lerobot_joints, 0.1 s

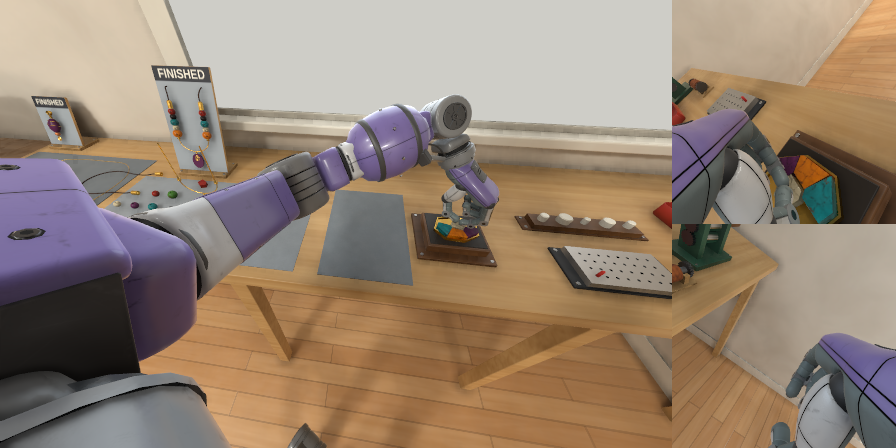R joints 153 78 -114 97 -118 88 -107, 505 -506 166, 0 0 -100, 56 -83 0, 16, tips 17 25 107, 17 69 108, 6 43 74, -10 40 66. L joints 95 24 -50 69 86 -83 -50, 596 66 44, 0 0 -100, -10 99 0, 0, tips 18 -37 107, 19 -51 108, 7 -43 74, -10 -40 66. Torso joints 394. Base. Head 40 46. Camera 160 52 393, 54 45 -71, 64 -77 0
{"right_j1.pos": 153.1, "right_j2.pos": 77.8, "right_j3.pos": -114.0, "right_j4.pos": 97.5, "right_j5.pos": -117.7, "right_j6.pos": 87.7, "right_j7.pos": -106.9, "right_grip.pos": 17, "right_thumb_x.pos": 16.9, "right_thumb_y.pos": 25.0, "right_thumb_z.pos": 106.8, "right_index_x.pos": 16.9, "right_index_y.pos": 69.2, "right_index_z.pos": 108.2, "right_middle_x.pos": 6.2, "right_middle_y.pos": 43.2, "right_middle_z.pos": 74.2, "right_ring_x.pos": -9.8, "right_ring_y.pos": 40.3, "right_ring_z.pos": 65.5, "left_j1.pos": 95.0, "left_j2.pos": 24.0, "left_j3.pos": -50.3, "left_j4.pos": 68.8, "left_j5.pos": 86.1, "left_j6.pos": -82.9, "left_j7.pos": -49.7, "left_grip.pos": 0, "left_thumb_x.pos": 17.8, "left_thumb_y.pos": -36.7, "left_thumb_z.pos": 106.6, "left_index_x.pos": 19.2, "left_index_y.pos": -51.2, "left_index_z.pos": 108.2, "left_middle_x.pos": 6.7, "left_middle_y.pos": -43.2, "left_middle_z.pos": 73.9, "left_ring_x.pos": -9.9, "left_ring_y.pos": -40.0, "left_ring_z.pos": 66.0, "t1.pos": 393.9, "forward.pos": 0.0, "left.pos": 0.0, "turn_left.pos": 0.0, "pan.pos": 39.9, "tilt.pos": 45.5}

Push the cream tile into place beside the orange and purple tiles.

{"right_j1.pos": 153.1, "right_j2.pos": 77.8, "right_j3.pos": -114.0, "right_j4.pos": 97.5, "right_j5.pos": -117.7, "right_j6.pos": 87.7, "right_j7.pos": -106.9, "right_grip.pos": 17, "right_thumb_x.pos": 16.4, "right_thumb_y.pos": 25.0, "right_thumb_z.pos": 106.8, "right_index_x.pos": 16.6, "right_index_y.pos": 69.2, "right_index_z.pos": 108.1, "right_middle_x.pos": 6.2, "right_middle_y.pos": 43.3, "right_middle_z.pos": 74.3, "right_ring_x.pos": -9.8, "right_ring_y.pos": 40.3, "right_ring_z.pos": 65.6, "left_j1.pos": 94.8, "left_j2.pos": 24.0, "left_j3.pos": -50.4, "left_j4.pos": 68.7, "left_j5.pos": 86.0, "left_j6.pos": -82.7, "left_j7.pos": -49.9, "left_grip.pos": 0, "left_thumb_x.pos": 17.7, "left_thumb_y.pos": -40.8, "left_thumb_z.pos": 106.6, "left_index_x.pos": 19.3, "left_index_y.pos": -51.2, "left_index_z.pos": 108.0, "left_middle_x.pos": 6.6, "left_middle_y.pos": -43.2, "left_middle_z.pos": 73.4, "left_ring_x.pos": -9.9, "left_ring_y.pos": -40.0, "left_ring_z.pos": 65.8, "t1.pos": 393.9, "forward.pos": 0.0, "left.pos": 0.0, "turn_left.pos": 0.0, "pan.pos": 39.9, "tilt.pos": 45.5}
